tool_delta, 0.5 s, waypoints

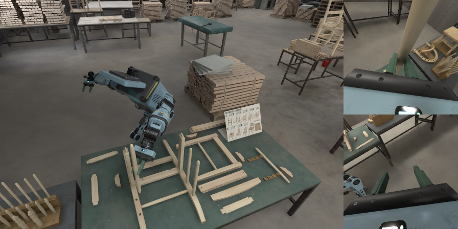R -942 1098 1852, -12 49 -86, -99 0 13, 68. L -167 805 578, -34 49 -81, -92 0 39, 20. Base. Camera 1917, 1 61 79, 100 -1 0

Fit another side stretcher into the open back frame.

L332516600498501501480 B500500500
